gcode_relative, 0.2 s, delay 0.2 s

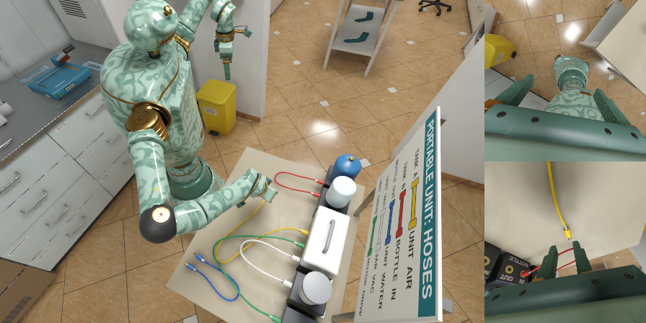R 436 -304 86, 26 34 -90, -77 63 1, 28. L 290 138 337, 0 0 -100, 0 -100 0, 110. Base. Camera 380 -741 898, -4 58 -81, 100 1 -4

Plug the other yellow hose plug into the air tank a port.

T1 G91 G1 X0.5 Y0.6 Z-6.0 A0.2 B0.0 C0.4 S28.3
